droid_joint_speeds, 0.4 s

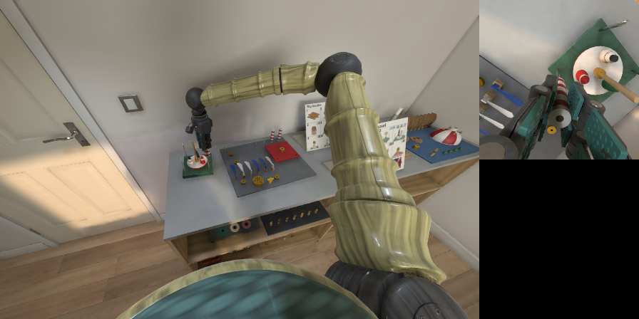R joints 114 31 62 96 109 73 128, 782 -91 1006, 1 1 -100, 94 34 2, 16. Torso joints 633. Base. Head -21 42. Camera 129 -30 1488, 69 -26 -68, -35 -94 0

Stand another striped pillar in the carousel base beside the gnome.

[-0.06, -0.01, -0.04, 0.01, -0.05, -0.08, 0.02, 0.91, 0.000, 0.000, 0.000, 0.000, 0.00, 0.00]
